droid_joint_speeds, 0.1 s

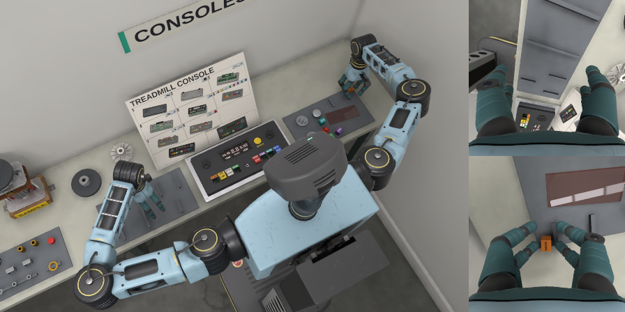R joints 77 65 -101 61 98 -80 -84, 441 -518 40, -21 4 -98, 20 98 0, 27, tips 19 -22 131, 19 21 131, -19 21 131, -19 -21 131. L joints 69 87 -78 125 -97 83 55, 367 342 131, 0 0 -100, 96 28 0, 112, tips 19 66 131, 19 -66 131, -19 -66 131, -19 66 131. Torso joints 675. Base. Camera -118 263 1435, 34 -17 -92, -45 -89 0

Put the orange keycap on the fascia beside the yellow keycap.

[0.00, 0.00, 0.00, 0.00, 0.00, 0.00, 0.00, 0.84, 0.000, 0.025, 0.000, 0.000, -0.026, 0.000, 0.000, -0.026, 0.000, 0.000, 0.025, 0.000, 0.00, 0.00, 0.00, 0.00, 0.00, 0.00, 0.00, 0.00, 0.000, 0.000, 0.000, 0.000, 0.000, 0.000, 0.000, 0.000, 0.000, 0.000, 0.000, 0.000, 0.000, 0.000, 0.000, 0.00]
